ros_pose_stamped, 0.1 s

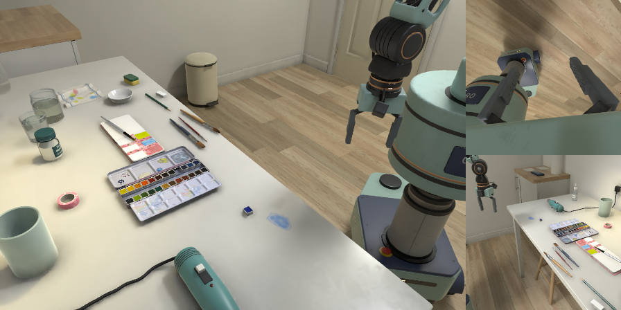R 286 -324 117, 0 0 -100, 0 -100 0, 80. Camera 1000 -515 554, -80 -14 -58, -18 98 0
pose: {position: {x: 0.2857, y: -0.3237, z: 0.1169}, orientation: {x: 1.000, y: 0.000, z: 0.000, w: 0.000}}
gripper: {position: 0.0800}

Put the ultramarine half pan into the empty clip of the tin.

pose: {position: {x: 0.2860, y: -0.3238, z: 0.0865}, orientation: {x: 1.000, y: 0.000, z: 0.000, w: 0.000}}
